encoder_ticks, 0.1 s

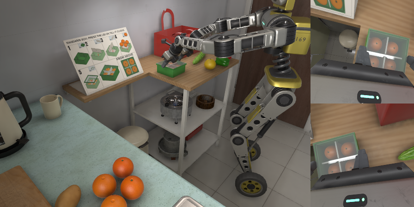R joints 75 2 -85 70 -141 94 95, 570 -16 107, 49 -29 -82, -49 -87 2, 0. L joints 80 31 -90 74 -110 50 22, 641 123 109, 52 -24 -82, -45 -89 -2, 0. Torso joints 411. Base. Camera 348 1416 632, 22 -83 -51, -97 -26 0
2898,2071,1084,2842,448,3115,3128,0,2962,2395,1020,2886,795,2614,2298,0,411,0,0,2048

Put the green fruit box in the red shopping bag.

2895,2068,1085,2840,445,3099,3129,1,2955,2389,1022,2888,806,2607,2290,0,411,0,0,2048
